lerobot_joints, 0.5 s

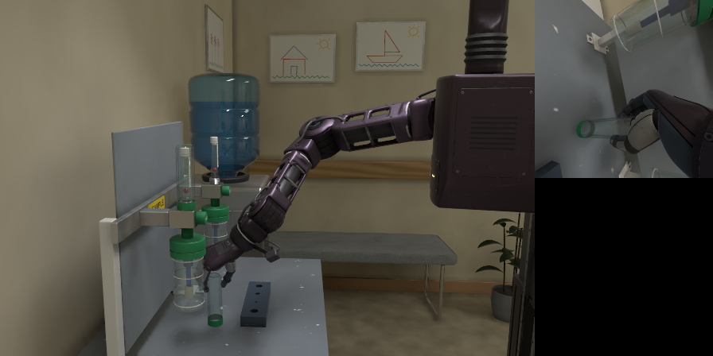R joints 82 20 -122 89 25 -49 63, 565 -32 117, 27 -32 -91, 77 63 1, 26, tips 12 20 104, 18 59 106, 3 58 105, -10 53 102, -24 55 92. Torso joints 742. Base. Camera 201 869 519, 26 -95 -16, -97 -26 0
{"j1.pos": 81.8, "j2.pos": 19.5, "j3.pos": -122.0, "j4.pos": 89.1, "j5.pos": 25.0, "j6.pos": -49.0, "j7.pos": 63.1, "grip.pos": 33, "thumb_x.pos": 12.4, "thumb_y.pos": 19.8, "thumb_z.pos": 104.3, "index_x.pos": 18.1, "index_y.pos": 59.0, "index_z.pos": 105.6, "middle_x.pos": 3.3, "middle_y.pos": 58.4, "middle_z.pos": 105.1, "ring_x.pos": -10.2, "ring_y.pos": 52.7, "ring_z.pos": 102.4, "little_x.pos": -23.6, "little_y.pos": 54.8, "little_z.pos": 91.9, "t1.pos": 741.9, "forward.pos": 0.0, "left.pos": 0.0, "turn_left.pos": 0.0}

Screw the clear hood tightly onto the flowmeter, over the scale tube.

{"j1.pos": 99.0, "j2.pos": 22.9, "j3.pos": -119.5, "j4.pos": 101.8, "j5.pos": 42.0, "j6.pos": -53.2, "j7.pos": 54.7, "grip.pos": 14, "thumb_x.pos": 13.6, "thumb_y.pos": 34.6, "thumb_z.pos": 100.7, "index_x.pos": 17.6, "index_y.pos": 49.2, "index_z.pos": 103.5, "middle_x.pos": 3.4, "middle_y.pos": 53.2, "middle_z.pos": 103.4, "ring_x.pos": -10.3, "ring_y.pos": 53.4, "ring_z.pos": 102.5, "little_x.pos": -23.5, "little_y.pos": 54.7, "little_z.pos": 91.8, "t1.pos": 742.7, "forward.pos": 0.0, "left.pos": -0.1, "turn_left.pos": 0.0}
